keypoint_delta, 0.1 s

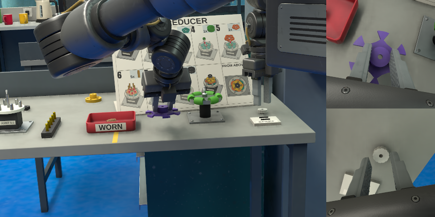R 261 346 1348, 0 100 0, 80 0 60, 30. L -15 319 1225, -12 75 65, 98 0 19, 28. Base. Camera 1236, -1 26 97, 100 4 0

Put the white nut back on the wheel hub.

R500500499520500486481500517 L526463525499499498517499506 B500500500
